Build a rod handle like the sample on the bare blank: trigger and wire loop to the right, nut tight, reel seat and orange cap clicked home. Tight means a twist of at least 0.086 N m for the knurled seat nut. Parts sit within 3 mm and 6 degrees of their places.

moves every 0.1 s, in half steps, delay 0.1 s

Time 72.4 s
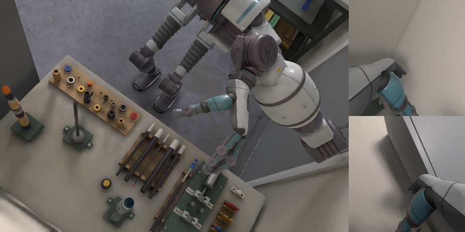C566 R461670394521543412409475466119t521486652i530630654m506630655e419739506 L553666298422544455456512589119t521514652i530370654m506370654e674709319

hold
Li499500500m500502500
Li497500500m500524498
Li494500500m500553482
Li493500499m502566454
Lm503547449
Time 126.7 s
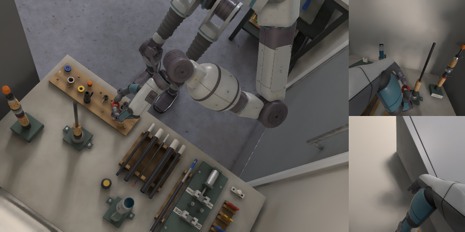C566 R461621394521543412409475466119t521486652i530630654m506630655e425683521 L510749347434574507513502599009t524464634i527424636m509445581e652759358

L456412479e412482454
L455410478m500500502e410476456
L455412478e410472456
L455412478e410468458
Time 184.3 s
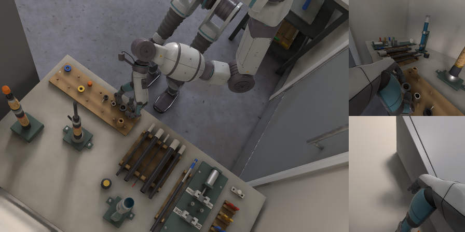C566 R461621394521543412409475466119t521486652i530630654m506630655e425683520 L524805366453580464441502581020t525470633i525413635m509446593e645785408

hold
Lt499500500
hold
Lt499499500i500501500
Lt499496500i500504500
Lt500495500i500505500
Lt500496500i500505500
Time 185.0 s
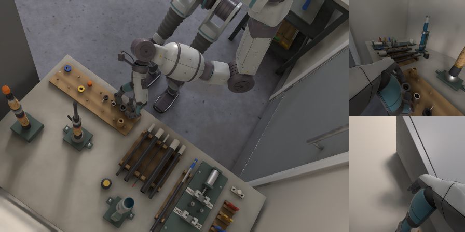C566 R461621394521543412409475466119t521486652i530630654m506630655e425683520 L524805366453580463441502581017t524468633i525416635m509446593e645785408

Li501505500
Lt500501499i500501499m500500499
Lt500499499i501503498m500500497
L500502500t500497499m500501496
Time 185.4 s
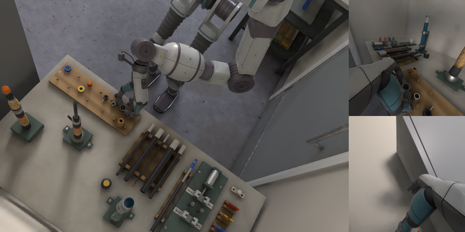C566 R461621394521543412409475466119t521486652i530630654m506630655e425683520 L524805366453580463441502581014t524467633i526419635m509446593e645785408

Lt500499500i500501500m500500496
Lt500498500i500503500m500500496
L500502500m500500496
Lm500500496
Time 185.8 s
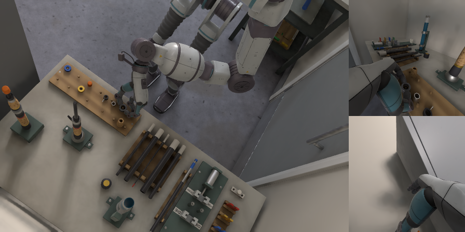C566 R461621394521543412409475466119t521486652i530630654m506630655e425683520 L524805366453580463441502581013t525466633i526419635m509446587e645785408

Lt500497499i501504499m500500496
Lt500496499m500500496
Lt500495498i501505498m500500497
Li501506498m500499497
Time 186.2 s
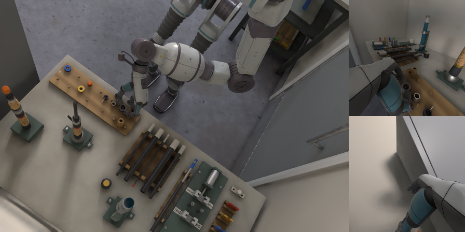C566 R461621394521543412409475466119t521486652i530630654m506630655e425683520 L524805366453580463441502581013t525466633i526420635m509446583e645785408

Lt500494498
Li501507497m500499498
L500492500m500499499
L500478500m500499499
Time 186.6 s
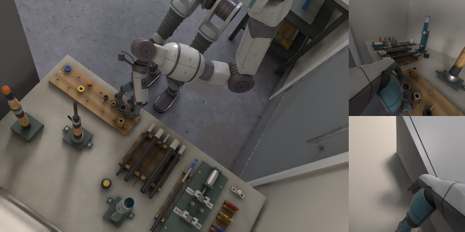C566 R461621394521543412409475466119t521486652i530630654m506630655e425683520 L524805366453580463441502581013t525465633i526420635m509445579e645785408

L495458497499502498500t500496499i500505498e489506517
L491440492499504498500t500498499i500503499e482508525
L483426486500510500500m500500501e479502497
L472416476498516501500m500501502e473496462
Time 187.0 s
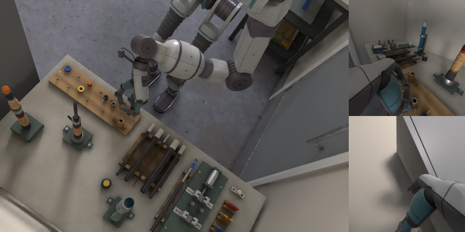C566 R461621394521543412409475466119t521486652i530630654m506630655e425683521 L522795365452580464443503582013t524465633i526419635m509444579e641785410

L469412469500520500500e470494446
L469412469500522500500e465492443
L467410470500522500500e462488443
L465412472500522500500e457486442
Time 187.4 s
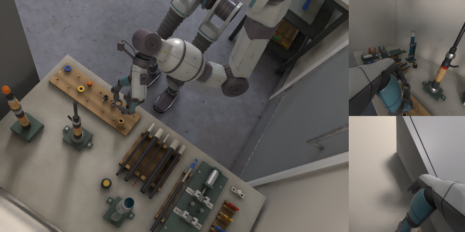C566 R461621394521543412409475466119t521486652i530630654m506630655e425683520 L515776359447580472456503590013t524465633i526419635m509445581e633784398

L465410472498520501500e454484442
L467412470498520501500e452482441
L467410470501522502500e450476440
L467410470501522502500e447474443
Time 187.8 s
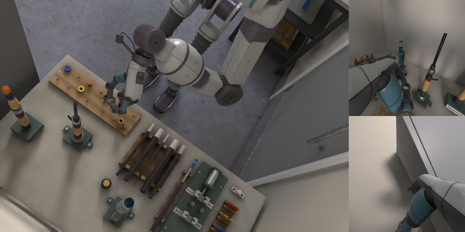C566 R461621394521543412409475466119t521486652i530630654m506630655e425683520 L507756353444580480471503596013t524465633i526419635m509445581e622779385

L467410470500520500500e444470443
L467412473500520500500e442466441
L465410472498520501500e444464443
L467412470498520501500m500500501e444462446
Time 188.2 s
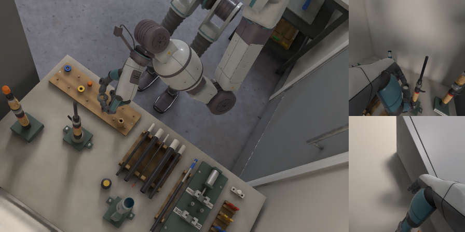C566 R461621394521543412409475466119t521486652i530630654m506630655e425683520 L500736347441580489486503599013t524465633i526419635m509445581e609772372

L467410470500522500500t500498500e442456447
L467412470500522500500e449446436
L460430465501518502500e461446439
L455456459501512502500t501497499i501505499m500500499e469458458
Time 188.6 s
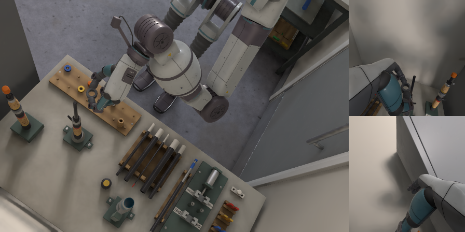C566 R461621394521543412409475466119t521486652i530630654m506630655e425683520 L492717340440580499502503600013t524466633i526419635m509445581e598761359

L458486462498508501500t501496498i501505498m500499498
L465514472t501495498i501506498
L481520484t500494498i501506497
L493510495i501507497m500500499
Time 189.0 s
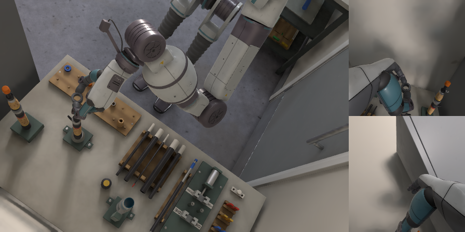C566 R461621394521543412409475466119t521486652i530630654m506630655e425683521 L484716333440580502507503600013t525466633i526420635m509444580e595758357

Li501506497
Lt500497499i500503499
Lt500498499
L500504500m500500501
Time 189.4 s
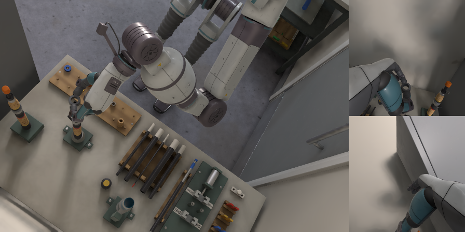C566 R461621394521543412409475466119t521486652i530630654m506630655e425683521 L483716333440580501507503600013t524466633i526420635m509444579e596759357

L500508503m500500502
L500510503
L501510502
L500510500
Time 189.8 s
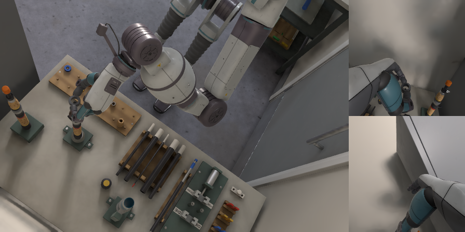C566 R461621394521543412409475466119t521486652i530630654m506630655e425683521 L483718333440580501507503600014t524466633i526420635m509444581e597760358

L500512500
L500512500
L500510500
L500506500
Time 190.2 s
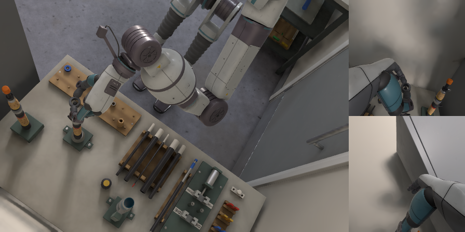C566 R461621394521543412409475466119t521486652i530630654m506630655e425683521 L483720333440580501507503600014t524466633i526420635m509444581e598761359

hold
hold
L500518500501494502500
L500536500501488502500
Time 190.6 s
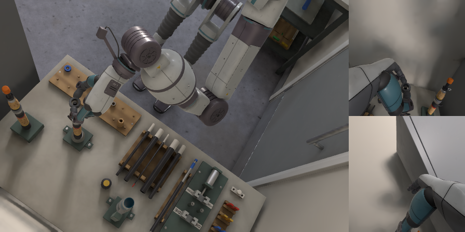C566 R461621394521543412409475466119t521486652i530630654m506630655e425683521 L483721333440580501506503600014t524466633i526420635m509444581e599762360

L498544501500478500500m500501501e500518521
L500542503500468500500e488516523
L498544504500464500500e480516532
L498542504500464500500t501497499i501504498m500500499
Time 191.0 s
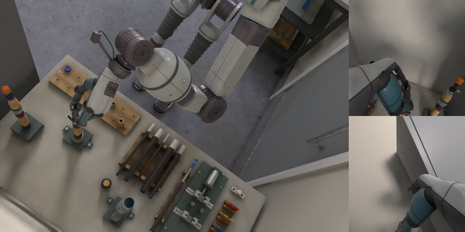C566 R461621394521543412409475466119t521486652i530630654m506630655e425683520 L483729333440579492491503600013t524466633i526420635m509445582e598765364

L498542504499464498500t501496499i501505498m500499498
L500546503500464497500t501495499i501506498
L498542501502464499500t500494498m500499498
L497540503500464500500i501507498e472508529
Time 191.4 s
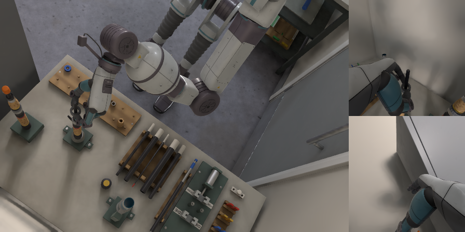C566 R461621394521543412409475466119t521486652i530630654m506630655e425683520 L484740333445580475462503592013t525466633i526420635m509444580e592769375

L498534504499470498500
L500526503499478498500t501495498i501505498
L500514500500488500500
L500506500t500498499i500503498
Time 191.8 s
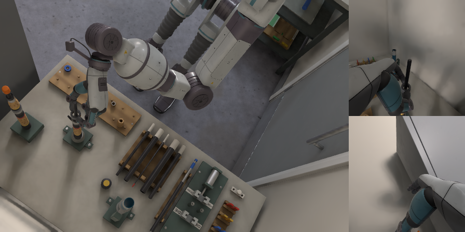C566 R461621394521543412409475466119t521486652i530630654m506630655e425683520 L483747333451580464444503583013t524466633i526420635m509444579e588770379

Lm500501501
Li500503499m500501502
hold
L500504500
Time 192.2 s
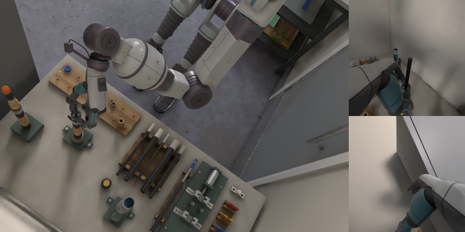C566 R461621394521543412409475466119t521486652i530630654m506630655e425683520 L484747333451580464444503583013t524465633i526419635m509445580e588770379

L500508500
L500510500
L500510500
L500510500
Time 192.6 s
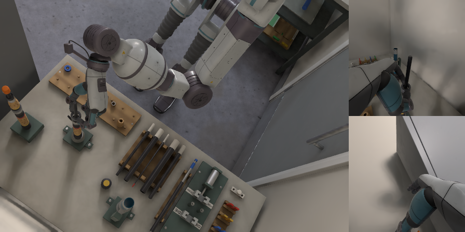C566 R461621394521543412409475466119t521486652i530630654m506630655e425683520 L483749333451580464444503583013t524465633i526419635m509445581e589771379

L500510500
L500510500
L500510500
L500510500
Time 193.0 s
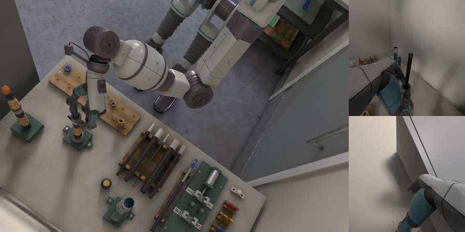C566 R461621394521543412409475466119t521486652i530630654m506630655e425683520 L484751333451580464444503583013t524465633i526419635m509445581e590772380

L500500500m500500501
Lt500498500i501505498
Lm500500499
hold
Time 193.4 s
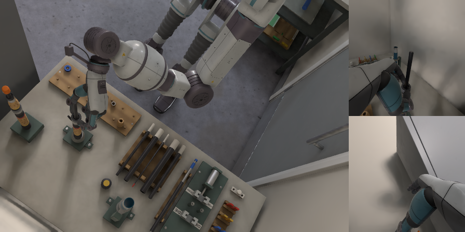C566 R461621394521543412409475466119t521486652i530630654m506630655e425683520 L484751333451580464444503583013t525466633i526419635m509445581e590772380

hold
hold
L498500501500508500500i500504498
L500500500500518500500m500500501
L500500497500526500500i501505498
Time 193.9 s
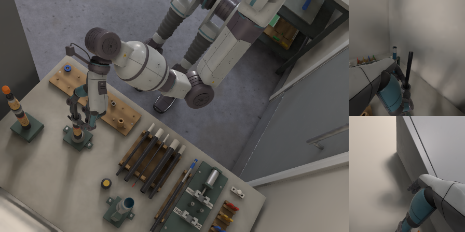C566 R461621394521543412409475466119t521486652i530630654m506630655e425683520 L484751333449580468449503586013t525465633i526419635m509445580e592772380

L500500497500532500500t500497499i501506498m500499500
L500500497500536500500i501505498m500499499e554498470
L500500497500538500500
L500500497498538501500t501498499
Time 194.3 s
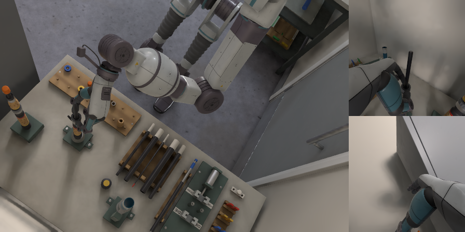C566 R461621394521543412409475466119t521486652i530630654m506630655e425683521 L483751333443580482473503596014t524465633i526419635m509444580e603772374

L500500497498536501500t501498500
L500500497500536500500e551488467
L500500497500538500500t500498500i501504499
L499500496500538500500
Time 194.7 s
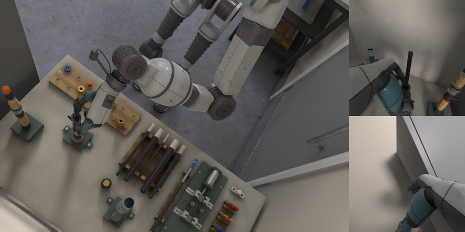C566 R461621394521543412409475466119t521486652i530630654m506630655e425683520 L484751333440580498501503600014t525466633i526419635m509444580e614770367

L497500497501536502500t500497499i501505498
L499500498501528502500t500498499i500504498
L500500497498522501500m500501501e527484477
hold
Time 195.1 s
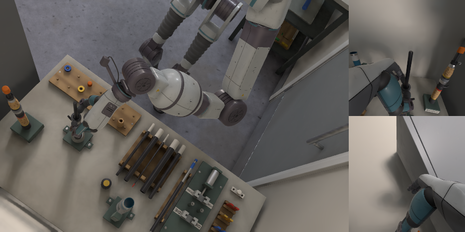C566 R461621394521543412409475466119t521486652i530630654m506630655e425683520 L484751333441580511522503597014t525466633i526419635m509444580e622766362

L500500500500504500500t500498500
Lt500497499
Lt500498500
Li500503499
L496504501t500499500i500501500
L492508499t500501500i500499500
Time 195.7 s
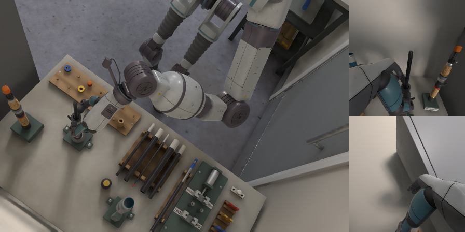C566 R461621394521543412409475466119t521486652i530630654m506630655e425683520 L484751333441580512524503597014t525466633i526419635m509445581e622766361

L493508501
L494506500t500501500i500499500
L498504494t500501500i500499500
L502502487t500504500i499497500
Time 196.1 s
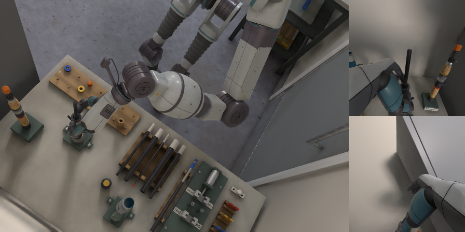C566 R461621394521543412409475466119t521486652i530630654m506630655e425683520 L483752333441580512524503597015t525467633i526418635m509445581e622766362

L514500483t500505500i499496500
L523500475
L523500468t499501499i500499500e525490486
L517500467e521488485
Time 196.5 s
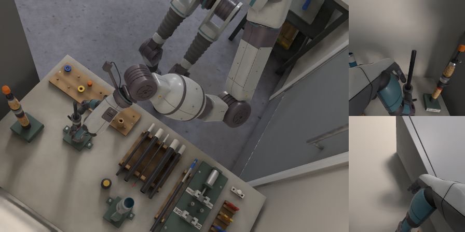C566 R461621395521543412409475466119t521486652i530630654m506630655e425683520 L485752330441580512524503597025t525474634i525414635m509445581e626765360

L516502476t499496498
L517504496t500494497
L518506540i500499500m500500502
L518502571t500498500m500501507
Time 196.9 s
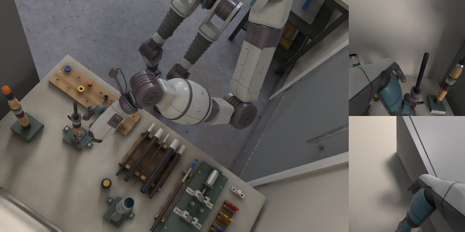C566 R461621394521543412409475466119t521486652i530630654m506630655e425683520 L489753328441580512524503597022t524471633i525414635m509445581e630766361

L505498559m500500507
L489498525m500500507
L479500494m500500506e481494493
L472502482e477492488
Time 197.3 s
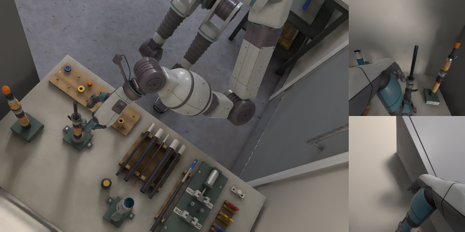C566 R462620395521543412409475466119t521486652i530630654m506630655e425683520 L490753338441580512523503597020t525470633i525414634m509446589e629768364

L463500487e468494490
L462502495e466496494
L474498488i500501500e478494492
L489498478e491492489
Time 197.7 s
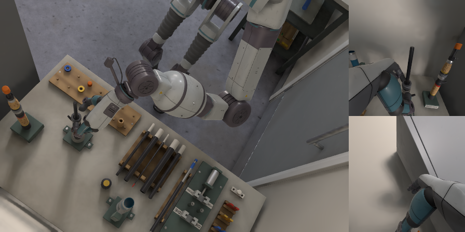C566 R461621394521543412409475466119t521486652i530630654m506630655e425683521 L483753335441580512524503597021t525470633i525412635m509446592e623766362

L511500473
L524500472
L522500471
L516502466t499498499
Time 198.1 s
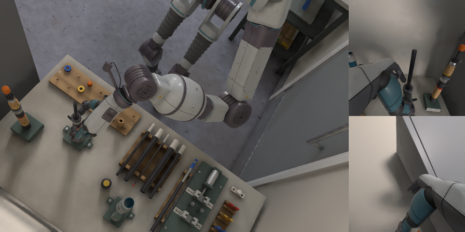C566 R461621394521543412409475466119t521486652i530630654m506630655e425683521 L486753330441580512524503597023t525473635i525413635m509446592e626765360

L515504474t499496498
L516504491t499494497
L517504538e514510514
L518500571t501500500e512516524
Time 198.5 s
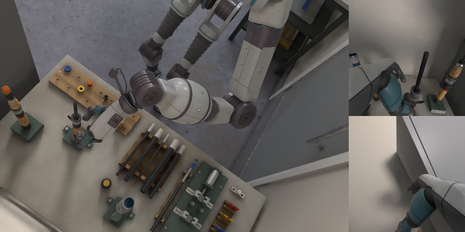C566 R461621394521543412409475466119t521486652i530630654m506630655e425683520 L489753328441580512524503597020t524470633i525413635m509446592e630766361

L506498560t500501500e498514520
L491498526e485506507
L479502494e479498497
L472502482e475494492
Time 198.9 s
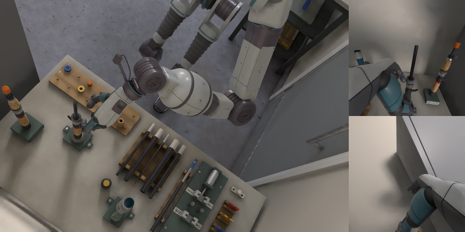C566 R462620395521543412409475466119t521486652i530630654m506630655e425683520 L491753338441580512523503597020t524470633i525414634m509446592e629768364

L461500485e468494493
L459502495e466496494
L474500488
L492500478
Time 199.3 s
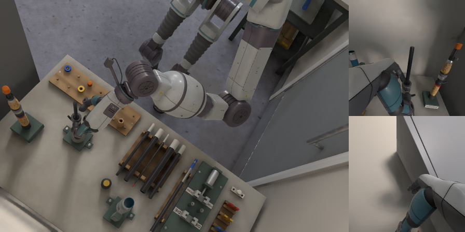C566 R461621394521543412409475466119t521486652i530630654m506630655e425683521 L483753335441580512524503597021t524470633i525413635m509446592e623766362

L511500473
L522500473
L522500471t500499500
L516502466
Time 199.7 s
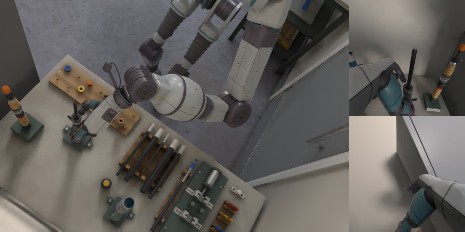C566 R461621394521543412409475466119t521486652i530630654m506630655e425683521 L486753330441580512524503597023t524473635i525413635m509446592e626765361

L515502474t500496498
L516506494t500494497
L517506538e516510513
L518500571t500499500e514516522
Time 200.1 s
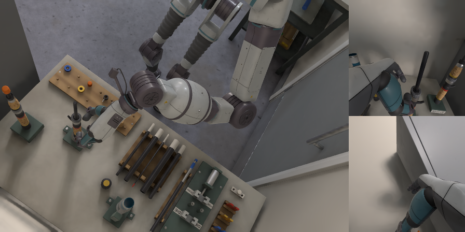C566 R461621394521543412409475466119t521486652i530630654m506630655e425683520 L489754328441580512524503597020t524470633i525413635m509446592e630766361

L506498560t500501501e498514520
L489498525e485506507
L479502494t500501500e479498497
L472502482e475494492
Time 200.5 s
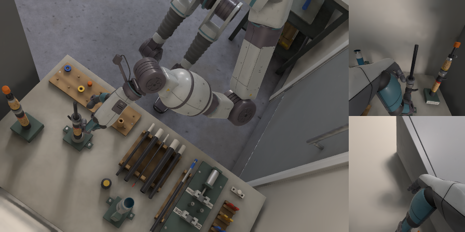C566 R462620395521543412409475466119t521486652i530630654m506630655e425683520 L491753338441580512523503597020t524470634i525414634m509446592e629768364

L461500485e467494492
L459500495e466496494
L474500488e478496492
L492498478e492494491
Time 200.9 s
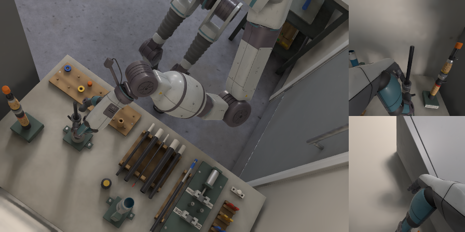C566 R461621394521543412409475466119t521486652i530630654m506630655e425683521 L483753335441580512524503597021t524470633i525413635m509446592e623767362

L511500473e511494491
L522500473e523492491
L522502471e525492489
L516502466
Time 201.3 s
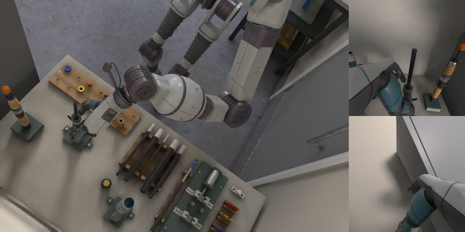C566 R461621395521543412409475466119t521486652i530630654m506630655e425683521 L486753330441580512524503597023t525473635i525413635m509446592e626765360

L515502474t499496498
L516504491t500494496
L515506537
L518502571t501500500
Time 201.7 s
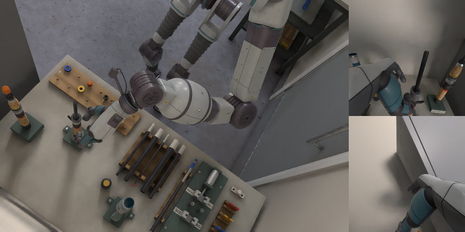C566 R461621394521543412409475466119t521486652i530630654m506630655e425683520 L489754328441580512524503597020t524470633i525413635m509446592e630766361

L506498560t500501501
L491498526
L481502496e482494491
L472502482
